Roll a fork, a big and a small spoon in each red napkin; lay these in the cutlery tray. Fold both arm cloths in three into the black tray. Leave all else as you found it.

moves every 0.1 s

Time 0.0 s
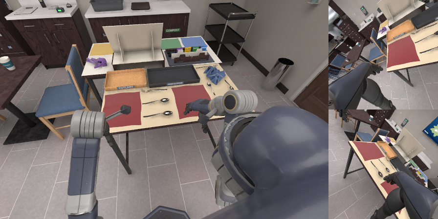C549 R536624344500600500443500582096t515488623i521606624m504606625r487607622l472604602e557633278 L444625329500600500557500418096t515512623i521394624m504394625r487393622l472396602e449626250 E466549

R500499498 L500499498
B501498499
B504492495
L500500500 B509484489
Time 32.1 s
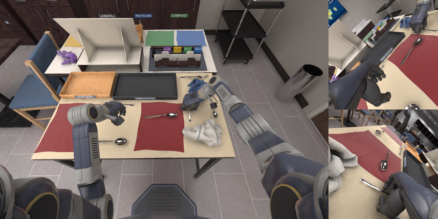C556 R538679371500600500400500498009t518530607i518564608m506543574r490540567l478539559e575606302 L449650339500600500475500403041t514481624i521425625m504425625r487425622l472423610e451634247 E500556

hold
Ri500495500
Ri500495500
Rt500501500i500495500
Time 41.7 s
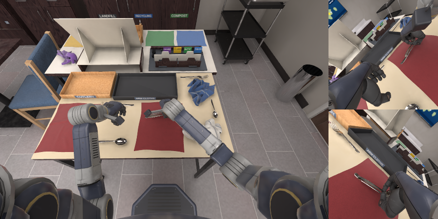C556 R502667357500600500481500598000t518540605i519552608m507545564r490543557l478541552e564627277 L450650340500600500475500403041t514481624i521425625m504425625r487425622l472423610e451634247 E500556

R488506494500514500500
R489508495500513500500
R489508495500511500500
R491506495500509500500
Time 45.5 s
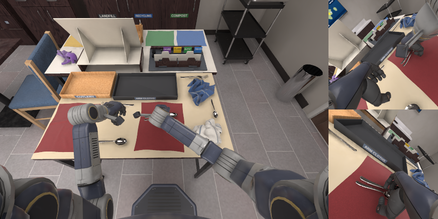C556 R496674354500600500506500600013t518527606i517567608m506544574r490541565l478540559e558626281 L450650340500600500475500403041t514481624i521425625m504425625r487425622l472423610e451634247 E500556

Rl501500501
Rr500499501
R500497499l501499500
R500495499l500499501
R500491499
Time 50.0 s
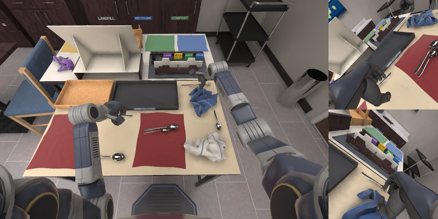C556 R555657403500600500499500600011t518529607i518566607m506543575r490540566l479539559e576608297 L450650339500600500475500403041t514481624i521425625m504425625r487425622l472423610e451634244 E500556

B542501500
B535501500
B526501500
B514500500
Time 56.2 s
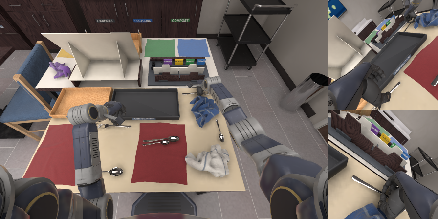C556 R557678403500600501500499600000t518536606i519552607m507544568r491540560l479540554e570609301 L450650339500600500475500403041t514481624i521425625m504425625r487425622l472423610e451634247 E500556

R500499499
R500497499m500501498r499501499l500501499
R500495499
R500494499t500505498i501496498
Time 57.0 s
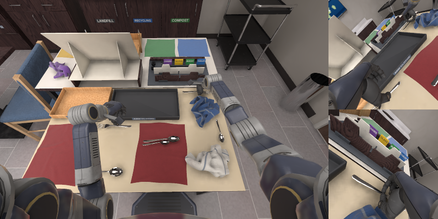C556 R556674404500600499501501600000t518536606i519552608m507545564r490542557l478542551e571609301 L449650339500600500475500403041t514481624i521425625m504425625r487425622l472423610e451634247 E500556

R500495499
Rr500501499
hold
hold
R500497499
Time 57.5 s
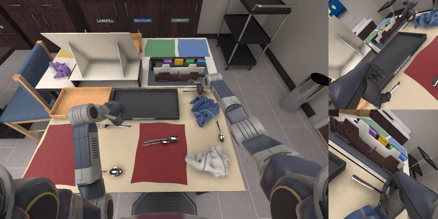C556 R556673404500600499501501600000t518536606i519552608m507545563r490543556l478542551e571609301 L449650339500600500475500403041t514481624i521425625m504425625r487425622l472423610e451634247 E500556

R500495499
R500492499
R500491499501499499500
R500489499
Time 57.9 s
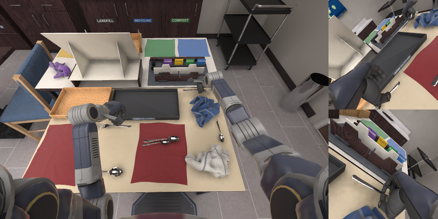C556 R557670404500600500500500600000t518536606i519552608m507545563r490543556l478542551e572609301 L449650339500600500475500403041t514481624i521425625m504425625r487425622l472423610e451634247 E500556

R500489498
R499489498
R499490499
R500492499
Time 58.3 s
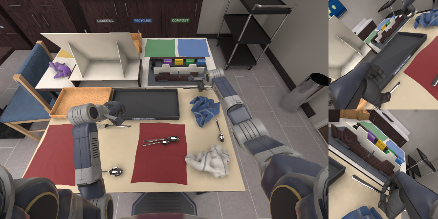C556 R556666404500600500500500600000t518536606i519552608m507545563r490543556l478542551e573609301 L449650339500600500475500403041t514481624i521425625m504425625r487425622l472423610e451634247 E500556

R500494499
R500496499
hold
hold
hold
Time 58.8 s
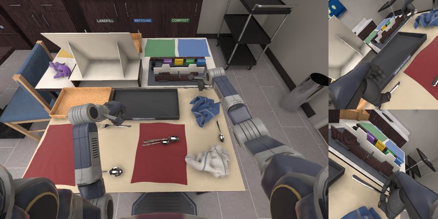C556 R556665404500600500500500600000t518536606i519552608m507545563r490543556l478542551e573609301 L449650339500600500475500403041t514481624i521425625m504425625r487425622l472423610e451634247 E500556

R500497498
R499494498
R499490497
R499486495
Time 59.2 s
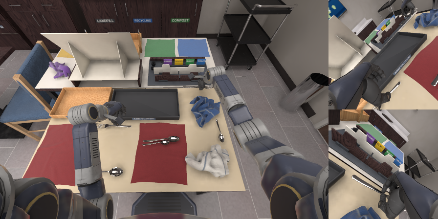C556 R556663403501600500500500600000t518536606i519552608m507545563r490543556l478542551e574609300 L449650339500600500475500403041t514481624i521425625m504425625r487425622l472423610e451634247 E500556

R497485492
R495486489e506503495
R493490482e507507490
R490493476499500501500
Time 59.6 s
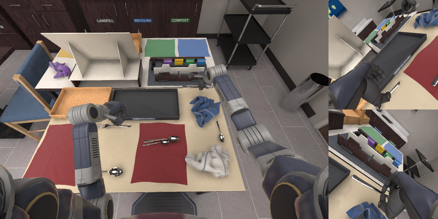C556 R554657397500600500500500600000t518536606i519552608m507545563r490543556l478542551e576612297 L449650339500600500475500403041t514481624i521425625m504425625r487425622l472423610e451634247 E500556

R487497472
R486498470500499500500
R486498469
R486498469
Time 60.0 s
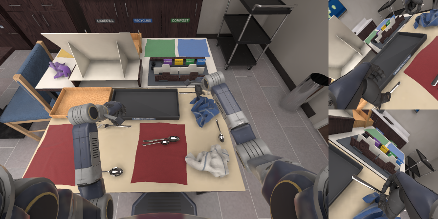C556 R549657386500600500499500600000t518536606i519552608m507545563r490543556l478542551e576619287 L449650339500600500475500403041t514481624i521425625m504425625r487425622l472423610e451634247 E500556

R486498469
R486499469
R484500470499499500500
R482500471
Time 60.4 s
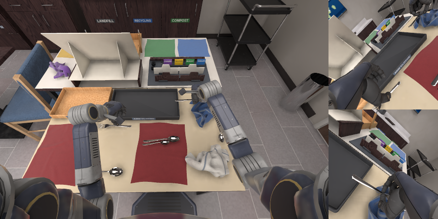C556 R541656372500600500499500600000t518536606i519552608m507545563r490543556l478542551e574625277 L449650340500600500475500403041t514481624i521425625m504425625r487425622l472423610e451634247 E500556

R480501472500499500500
R478503472
R477504472
R477503473
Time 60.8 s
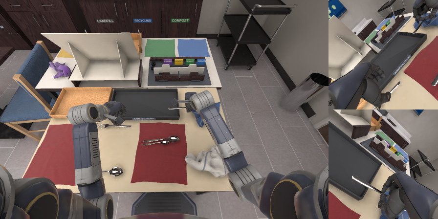C556 R532658360500600500498500600000t518536606i519552608m507545563r490543556l478542551e569630268 L450650340500600500475500403041t514481624i521425625m504425625r487425622l472423610e451634248 E500556

R477503473500499500500e494505486
R477503473
R478503473499499500500
R477503472
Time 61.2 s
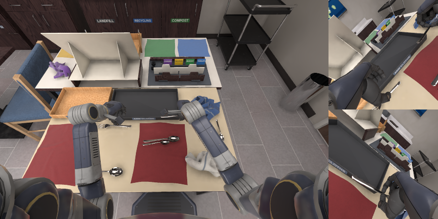C556 R522659348500600500497500600000t518536606i519552608m507545563r490543556l478542551e566632261 L450650340500600500475500403041t514481624i521425625m504425625r487425622l472423610e451634248 E500556

R477504472500499500500
R477504473
R477503473
R477503473
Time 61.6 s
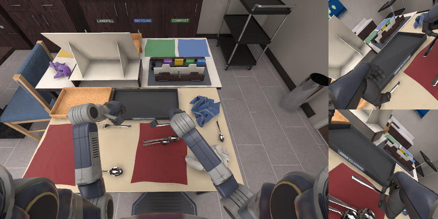C556 R512661337500600500496500600000t518536606i519552608m507545563r490543556l478542551e562633254 L450650340500600500475500403041t514481624i521425625m504425625r487425622l472423610e451634248 E500556

R478504474500499500500
R481505476
R485507481
R489509485
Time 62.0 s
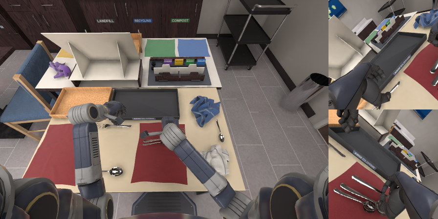C556 R505663329500600500495500600000t518536606i519552608m507545563r490543556l478542551e560634248 L450650340500600500475500403041t514481624i521425625m504425625r487425622l472423610e451634248 E500556

R492511488
R494512491t501504498
R495511493
R497510493
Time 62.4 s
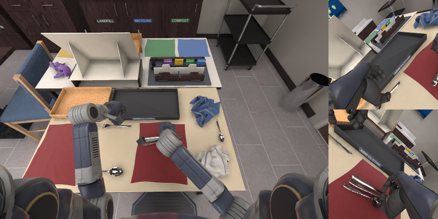C556 R501669324500600500495500600000t518536606i519552608m507545563r490543556l478542551e559634245 L450650340500600500475500403041t514481624i521425625m504425625r487425622l472423610e451634248 E500556

R497507495
R499505497
R500502498
hold
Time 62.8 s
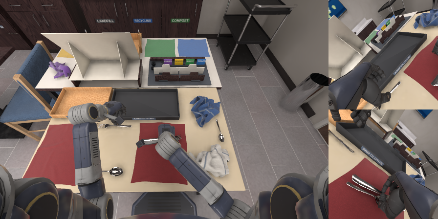C556 R501671323500600500495500600000t518536606i519552608m507545563r490543556l478542551e559634243 L450650340500600500475500403041t514481624i521425625m504425625r487425622l472423610e451634248 E500556

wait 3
R500500499
R500501499
R500502499
R501503499
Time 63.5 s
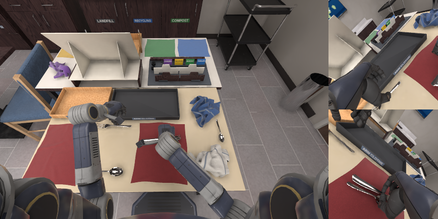C556 R501671323500600500495500600000t518536606i519552608m507545563r490543556l478542551e559634243 L450650340500600500475500403041t514481624i521425625m504425625r487425622l472423610e451634248 E500556

R501504499
R500504499
R500503500
R500502500
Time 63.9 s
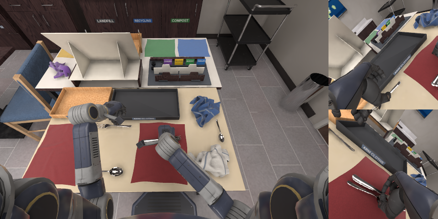C556 R501673323500600500495500600000t518536606i519552608m507545563r490543556l478542551e559634242 L450650340500600500475500403041t514481624i521425625m504425625r487425622l472423610e451634248 E500556

hold
hold
hold
Rt500502500i500497499
Rt500501500i500499500
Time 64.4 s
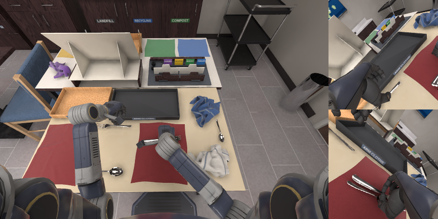C556 R501674323500600500495500600000t518536606i519552608m507545563r490543556l478542551e559634242 L450650340500600500475500403041t514481624i521425625m504425625r487425622l472423610e451634248 E500556

Rt500498500i500502500
Rt500497500i500503500
Rt500495501i500505499
Rt500493501i499510500m500499503r500499502l500499501
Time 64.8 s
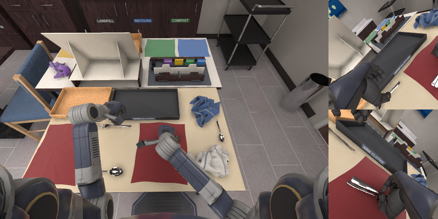C556 R501673323500600500495500600002t517533607i519555608m507545563r490543556l478542551e559634242 L450650340500600500475500403041t514481624i521425625m504425625r487425622l472423610e451634248 E500556

Ri499510500m500500506r500497503l501497503
Rt500498499m500499507r500498506l500499504
Ri499502500m500500506r500499504l500499503
Rm500500505r500500503l500501504
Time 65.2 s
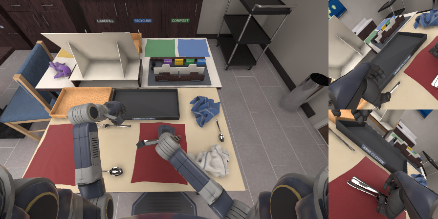C556 R501673323500600500495500600011t517529607i518565608m507543570r490540561l478540554e559634242 L450650340500600500475500403041t514481624i521425625m504425625r487425622l472423610e451634248 E500556

Rr500500502l501499504
Rr500500502l501499504
Rr500500502
Rr500500502
Rr500500502
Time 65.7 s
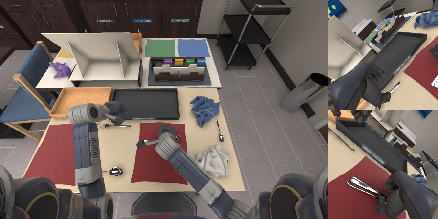C556 R501673323500600500495500600010t518529606i518565608m507544574r490540565l479539560e559634242 L450650340500600500475500403041t514481624i521425625m504425625r487425622l472423610e451634248 E500556

hold
R501500499
hold
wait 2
R501498499
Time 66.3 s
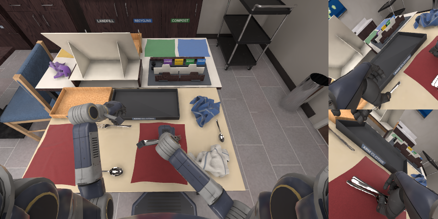C556 R501674323500600500495500600010t518529606i518565608m507544574r490540566l479539560e558634242 L450650340500600500475500403041t514481624i521425625m504425625r487425622l472423610e451634248 E500556

R501496499
R500493499
R500490499
R501488499
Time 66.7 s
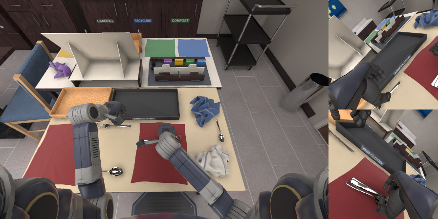C556 R501671323500600500495500600010t518529606i518565608m507544574r490540566l479539560e559634243 L450650340500600500475500403041t514481624i521425625m504425625r487425622l472423610e451634248 E500556

R502487500t500499500i500501500
R505487504500499499500
R509486509500498499500t500498501i500502500
R516486514500497500500
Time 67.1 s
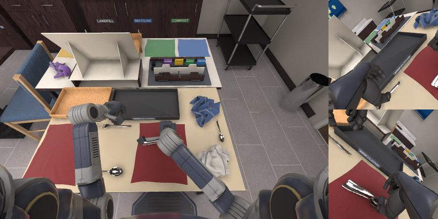C556 R503665325501600500494500600012t518528606i518566608m507544574r490540566l479539560e559634246 L450650340500600500475500403041t514481624i521425625m504425625r487425622l472423610e451634248 E500556

R521486519500496501500t499497500i499503500
R524486521500496500500
R525485522500496500500t500497500i500503500
R525487525500496500500t500498500
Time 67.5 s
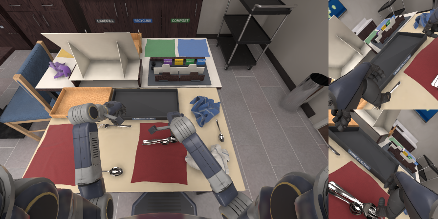C556 R513659335500600500488500599017t517525606i517569608m507544574r490540566l479539560e560634249 L450650340500600500475500403041t514481624i521425625m504425625r487425622l472423610e451634248 E500556

R525489527500495500500t500497500i500503500
R526492530500495500500e515496525
R527495534500496500500t499497500i499503500
R528496536500496500500
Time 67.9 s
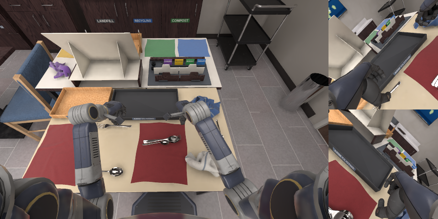C556 R524656348501600499481501598021t517522606i517572608m507544574r490540566l479539560e566632260 L450650340500600500475500403041t514481624i521425625m504425625r487425622l472423610e451634248 E500556

R527497536500495500500t500497500i500502499
R525498534501495500500t500498500
R523498531501496501500t500498500i500502500
R517498522
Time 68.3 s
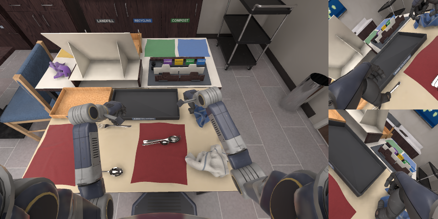C556 R535655363500600499474501596025t516519606i517575607m507544574r490540566l479539560e572628271 L449650340500600500475500403041t514481624i521425625m504425625r487425622l472423610e451634247 E500556

R510498513501499500500
R504498505
hold
R500499499500500500500
